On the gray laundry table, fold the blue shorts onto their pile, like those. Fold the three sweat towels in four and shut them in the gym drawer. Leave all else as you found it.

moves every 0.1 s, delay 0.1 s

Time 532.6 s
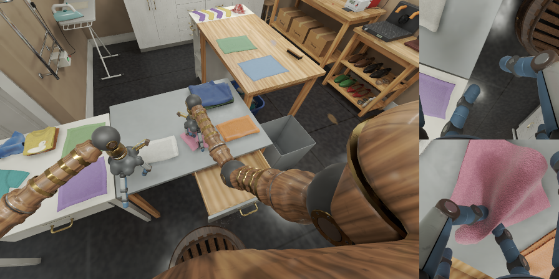C556 R480726410500600500594500534006t500485676i616500677m499511676r384500677e525661316 L416688329499600499600501499050t500535679i643500660m500465679r354500657e350627250 E480556

R501482499
R501483500
R501483500
R501485499
R501487499
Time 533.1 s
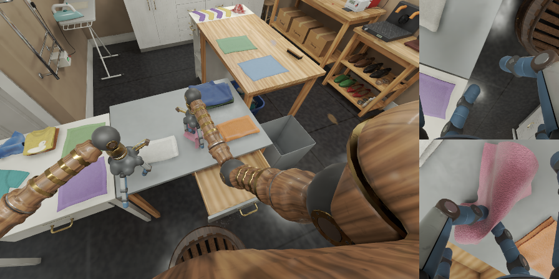C556 R480716410500600500594500534006t500485676i616500677m499511676r384500677e525660316 L416689329499600499600501499050t500535679i643500660m500465679r354500657e350627250 E480556

R502491500501496500500
R503495500501492500500
R503497500501490500500
R503496501501489499500
R504496501501488499500
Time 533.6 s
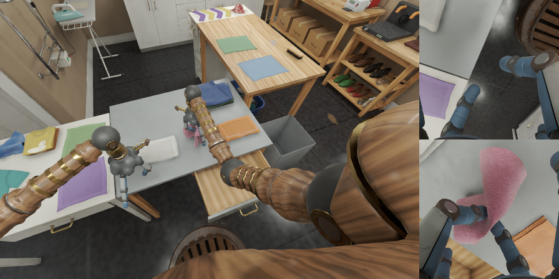C556 R481712411500600501590500543006t500485676i616500677m498511676r384500677e525660317 L416689329499600499600501499050t500535679i643500660m500465679r354500657e350627250 E480556

R504496501501487500500
R504496501501486500500
R504496501501485499500
R504496502501484499500
R505496502502484499500
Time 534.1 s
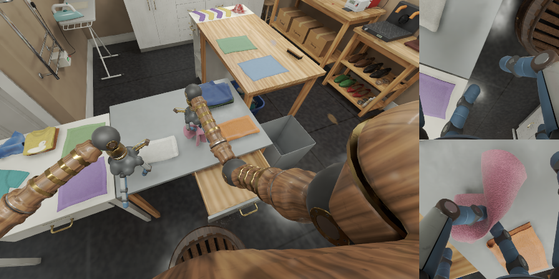C556 R482710412501600503574497567006t500485676i616500677m496511676r384500677e527660317 L416689329499600499600501499050t500535679i643500660m500465679r354500657e350627250 E480556

R505496503502483499500
R505496502502483500500
R506496503502483500500
R506497503501482499500
R505497503501482499500
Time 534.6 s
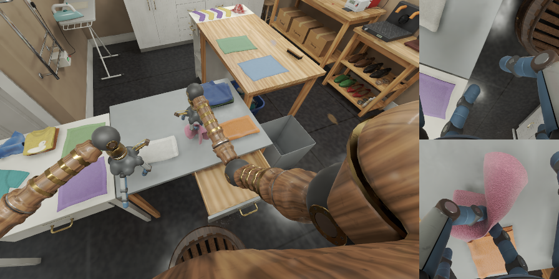C556 R485708414500600507548494587005t500486675i616500677m494511676r384500677e530661318 L416689329499600499600501499050t500535679i643500660m500465679r354500657e350627250 E480556

R506497504502482499500
R506498504502482500500
R505498503502483500500
R506498503502483499500
R505498503502483499500
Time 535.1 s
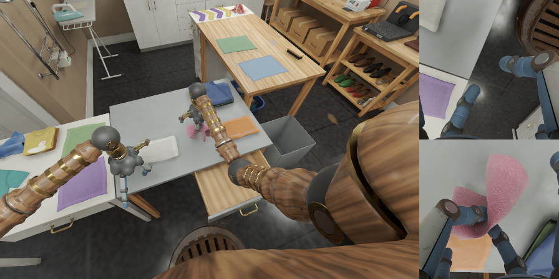C556 R487707416499599510516490598004t500486675i616500677m492510675r384500677e533661318 L416689329499600499600501499050t500535679i643500660m500465679r354500657e350627250 E480556

R505499503501484499500
R505499503501485500500
R504498503501486500500
R504499503502487500500
R504499503502488500500
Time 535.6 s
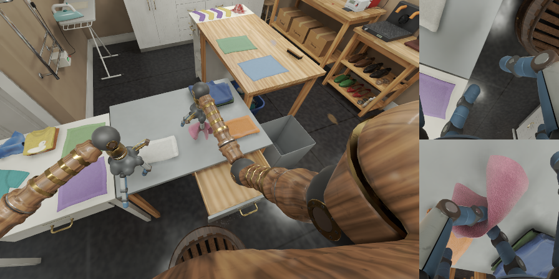C556 R489707418497599512489488599003t500487675i616500677m490510675r384500677e535662318 L416689329499600499600501499050t500535679i643500660m500465679r354500657e350627250 E480556

R504499502501489499500
R504499502501490499500
R503499501501491500500
R502499500
R502499500500498500500
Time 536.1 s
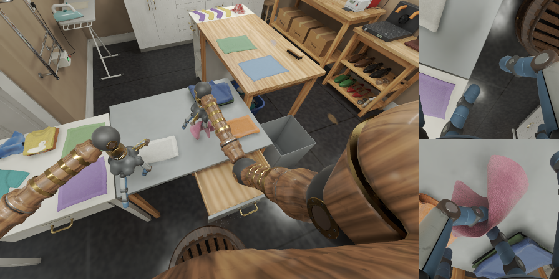C556 R490707420496599513468486594003t500487675i616500677m489510675r384500677e537662318 L416689329499600499600501499050t500535679i643500660m500465679r354500657e350627250 E480556

hold
R501499499
hold
hold
hold
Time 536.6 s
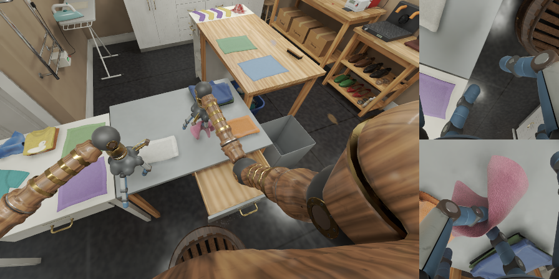C556 R490707420495599513466486593003t500487675i616500677m489510675r384500677e538662319 L416689329499600499600501499050t500535679i643500660m500465679r354500657e350627250 E480556

R501499499
hold
hold
hold
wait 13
R506497491503500501500
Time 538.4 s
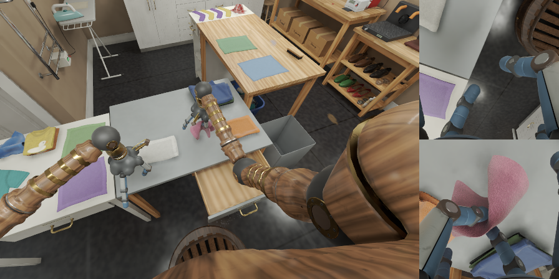C556 R490707420495599513467486593003t500487675i616500677m489510675r384500677e537662319 L416689329499600499600501499050t500535679i643500660m500465679r354500657e350627250 E480556

R511495483505500502500
R513495480505500502500
R512495481505500502500
R512496481505499502500
R512497482505499502500
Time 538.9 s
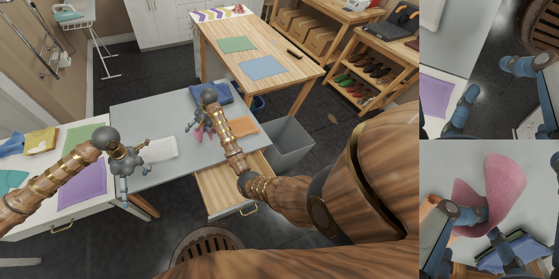C556 R496704411492597523467476591002t500488674i616500677m489510675r384500677e542669304 L416688330499600499600501499050t500535679i643500660m500465679r354500657e350627250 E480556

R512498482505500502500
R512499481505500502500
R512500480505500502500
R511500480505500502500t500522484
R511500480506500502500
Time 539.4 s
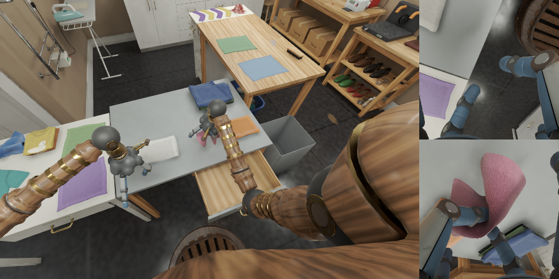C556 R501704402488594531467467589002t500488674i616500677m489510675r384500677e546674291 L416689330499600499600501499050t500535679i643500660m500465679r354500657e350627251 E480556

R511500481506500502500
R511501481505500502500
R511501480505500502500
R511502480505500502500
R511502480505500502500
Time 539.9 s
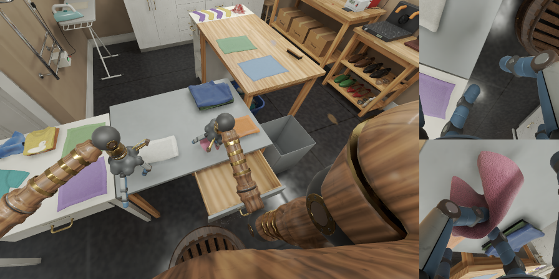C556 R507704391484590541469456584002t500488674i616500677m489510675r384500677e550677269 L415689330499600499600501499050t500535679i643500660m500465679r354500657e350627251 E480556

R511502481504499501500
R510502482
R508503485
R505504488
R504504490
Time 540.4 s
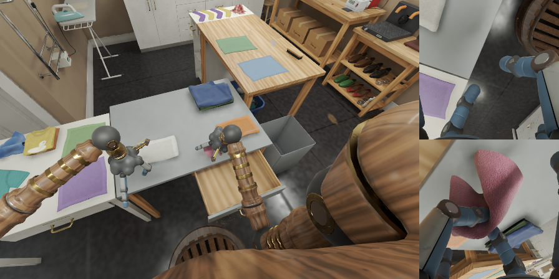C556 R511706382483588544469453582002t500488674i616500677m489510675r384500677e552677257 L415689330499600499600501499050t500535679i643500660m500465679r354500657e350627251 E480556

R504504491
R505504491
R505504491
R504505490
R504506491
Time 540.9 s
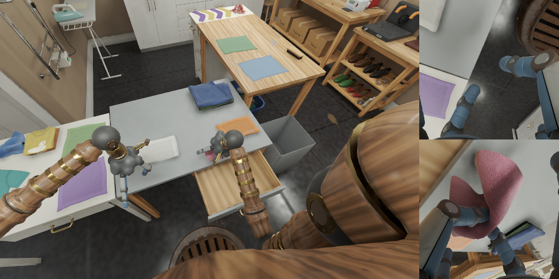C556 R513708378483588544468453582002t500488674i616500677m489510675r384500677e553677252 L415689330499600499600501499050t500535679i643500660m500465679r354500657e350627251 E480556

R504505492
R504506491
R504506491
R504506492
R504507492e497498491
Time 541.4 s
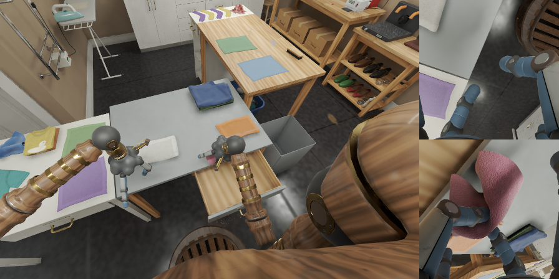C556 R514712373483588544469453582002t500488674i616500677m489510675r384500677e554676245 L415689330499600499600501499050t500535679i643500660m500465679r354500657e350627251 E480556

R503508492
R503507493
R504507493
R504507493
R503508493
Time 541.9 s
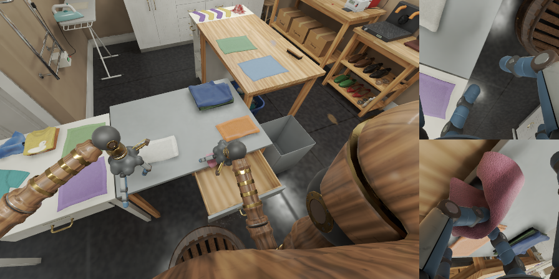C556 R516717370483588544469453582002t500488674i616500677m489510675r384500677e554675239 L415689330499600499600501499050t500535679i643500660m500465679r354500657e350627251 E480556

R503508493
R503508493
R503507493
R503508493
R503508494
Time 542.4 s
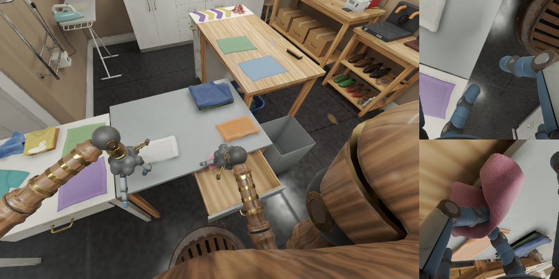C556 R517721366483588544469453582002t500488674i616500677m489510675r384500677e554674235 L415689330499600499600501499050t500535679i643500660m500465679r354500657e350627251 E480556

R503508494
R503509494
R503510495
R503509495
R503509495
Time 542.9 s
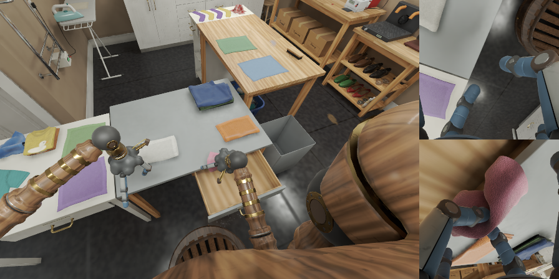C556 R518727363483588544468453582002t500488674i616500677m489510675r384500677e555673231 L415689330499600499600501499050t500535679i643500660m500465679r354500657e350627251 E480556

R502509496
R502509496
R502510496
R502509497
R502505498
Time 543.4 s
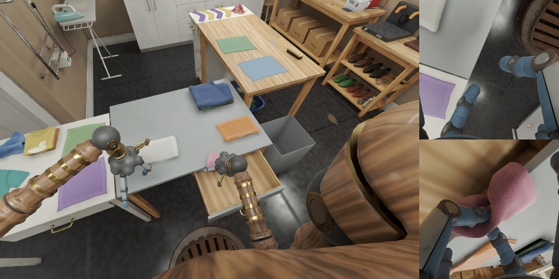C556 R518732362483588544469453582002t500488674i616500677m489510675r384500677e555672229 L415689330499600499600501499050t500535679i643500660m500465679r354500657e350627251 E480556

hold
R501500499
hold
L501499499500501500500
L502500500501504499500
L502502500501508498500
L501503500501511498500
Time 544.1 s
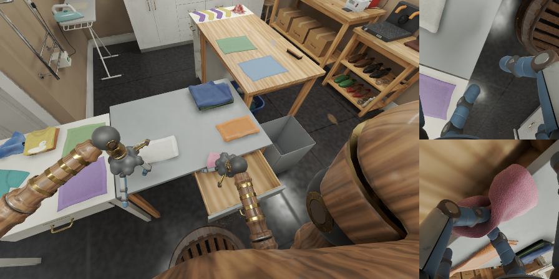C556 R519732361483588544469453582002t500488674i616500677m489510675r384500677e555672229 L416689330500600500600500497050t500535679i643500660m500465679r354500657e350627251 E480556

L501502501501512498500
L502502501501512498500
L502503501501512498500
L502503500502513498500e496493500
L502503501502513498500
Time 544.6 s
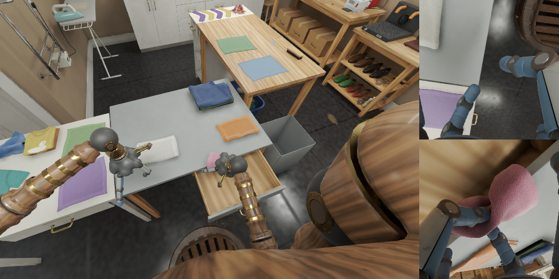C556 R519732361483588544469453582002t500488674i616500677m489510675r384500677e555672229 L416691331504600501597497474050t500535679i643500660m500465679r354500657e348625250 E480556

L502503501502514498500
L502504501502514498500
L502504501502514498500
L502504501502514498500
L502504501502515498500e496492501
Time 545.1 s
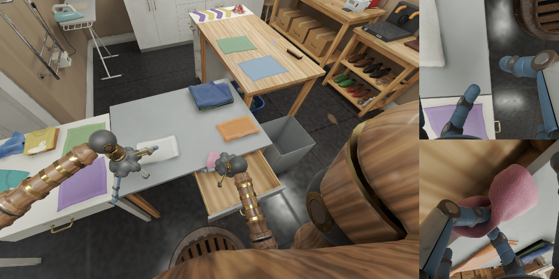C556 R519732361483588544469453582002t500488674i616500677m489510675r384500677e555672229 L417693332508600503586495449050t500535679i643500660m500465679r354500657e346622249 E480556

L502504501502515498500
L502504502503515498500
L502504502503515498500
L502504501503516499500
L503505501503516499500
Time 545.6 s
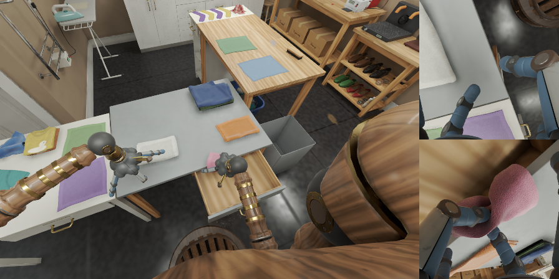C556 R519732361483588544469453582002t500488674i616500677m489510675r384500677e555672229 L417696334513599505565495424050t500535679i643500660m500465679r354500657e344618249 E480556

L503505501504516498500e497494501
L502505502504516498500
L502505502504516498500
L503505501504517498500
L503505502504517499500
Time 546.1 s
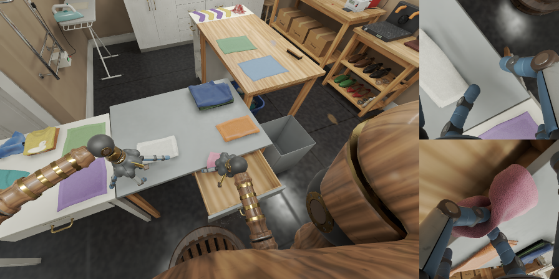C556 R519732361483588544469453582002t500488674i616500677m489510675r384500677e555672229 L419699335518598506538499407050t500535679i643500660m500465679r354500657e342615249 E480556

L502505502505517499500
L503505502505517499500e497494501
L502505501505516499500e497493502
L502505502505516499500
L503505502505517498500
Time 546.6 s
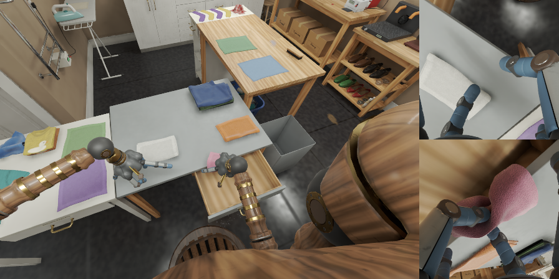C556 R519732361483588544469453582002t500488674i616500677m489510675r384500677e555672229 L419703336523597509506507400050t500535679i643500660m500465679r354500657e341612250 E480556

L503505502505517498500
L502505502506517499500
L502505501506516499500
L502506501506516499500
L503506502506516500500
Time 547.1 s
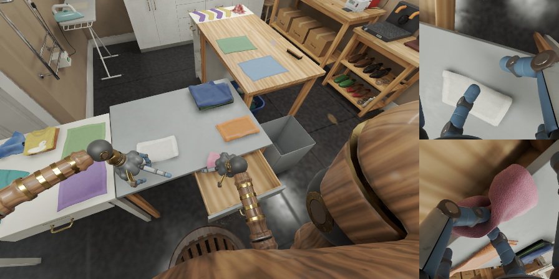C556 R519732361483588544469453582002t500488674i616500677m489510675r384500677e555672229 L420706337528595510477517404050t500535679i643500660m500465679r354500657e340611250 E480556

L503505502506516500500e499495504
L503504502506516499500e499496503
L503505502507516499500e499497502
L503505501507515499500
L502504501506515500500
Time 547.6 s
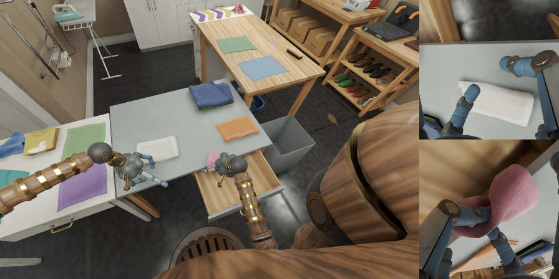C556 R519732361483588544469453582002t500488674i616500677m489510675r384500677e555672229 L421709339533594512449528419050t500535679i643500660m500465679r354500657e340610251 E480556

L502505502507515500500
L502505502507514500500
L502504501506514500500
L502504501506514500500
L502504501507514499500
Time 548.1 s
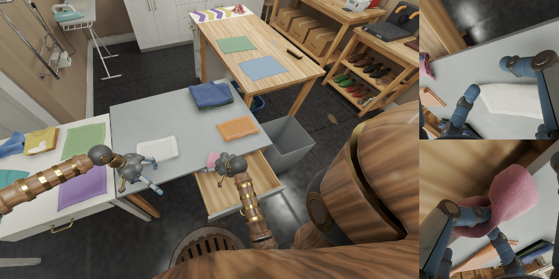C556 R519732361483588544469453582002t500488674i616500677m489510675r384500677e555672229 L422712340537592513429537440050t500535679i643500660m500465679r354500657e340609252 E480556

L502504501507513499500
L502504501507512500500
L503504501507512500500e500498504
L503504501506512500500e500498504
L502503501506512500500
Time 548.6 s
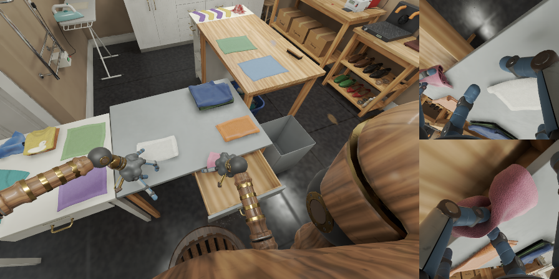C556 R519732361483588544469453582002t500488674i616500677m489510675r384500677e555672229 L423715341542589515416545468050t500535679i643500660m500465679r354500657e340609252 E480556

L502503501506511500500
L501503501507511500500
L502502501507511500500
L502502501506510501500
L502503500505509501500
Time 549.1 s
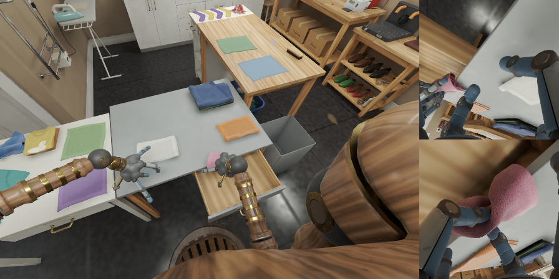C556 R519732361483588544469453582002t500488674i616500677m489510675r384500677e555672229 L424717342545588516412547490050t500535679i643500660m500465679r354500657e340610252 E480556

L502503500505509500500
L501501500504506500500
hold
hold
hold
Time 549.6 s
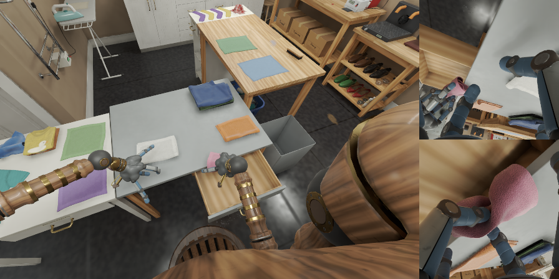C556 R519732361483588544469453582002t500488674i616500677m489510675r384500677e555672229 L424718342547587517412547505050t500535679i643500660m500465679r354500657e341611252 E480556

hold
hold
L502499500
hold
L502499499
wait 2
R501496499499501500500
R502493498498501499500
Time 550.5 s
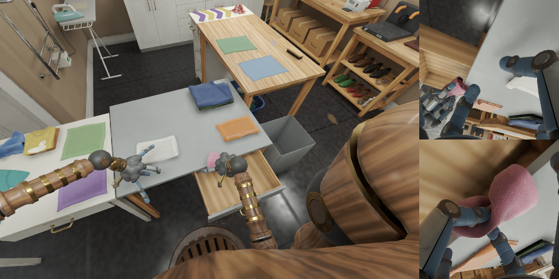C556 R519732361483588544469453582002t500488674i616500677m489510675r384500677e555672229 L424718342547587517412547505050t500535679i643500660m500465679r354500657e341611252 E480556

R502491498497500499500
R502490499496500499500
R502489499496500499500
R502488499496500498500
R501487499495500498500
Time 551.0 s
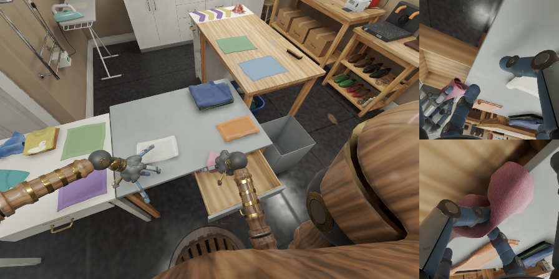C556 R519727360486591538468459585002t500488674i616500677m489510675r384500677e555673233 L424718342547587517412547505050t500535679i643500660m500465679r354500657e341611252 E480556

R501486500495500498500
R501486500495500498500
R501485500494500498500
R501484501494500498500
R500485502494500498500
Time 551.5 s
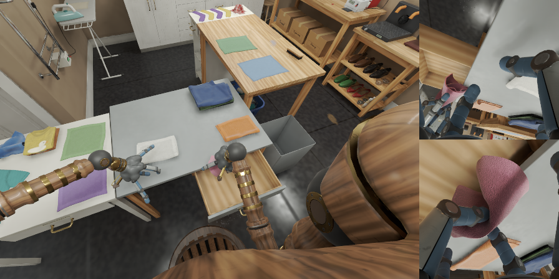C556 R519719360489595529467469589002t500488674i616500677m489510675r384500677e554675242 L424718342547587517412547505050t500535679i643500660m500465679r354500657e341611252 E480556

R500485502494500498500
R500485503494500498500
R500485503494500498500
R499486505494500498500
R499488506494500498500
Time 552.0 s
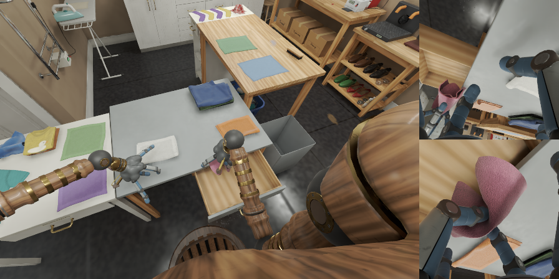C556 R519712361493598520466479592002t500488675i616500677m489510675r384500677e552677252 L424718342547587517412547505050t500535679i643500660m500465679r354500657e341611251 E480556

R498489507495500499500
R498490508497500499500
R498492508
R498494508
R498495508
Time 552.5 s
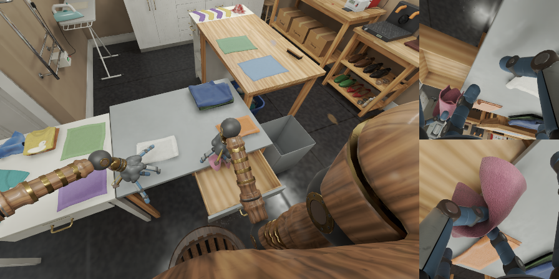C556 R518707365495599513465486593002t500487675i616500677m489509675r384500677e551678264 L424718342547587517412547505050t500535679i643500660m500465679r354500657e341611251 E480556

R499496507
R499497506
hold
R501498501
hold
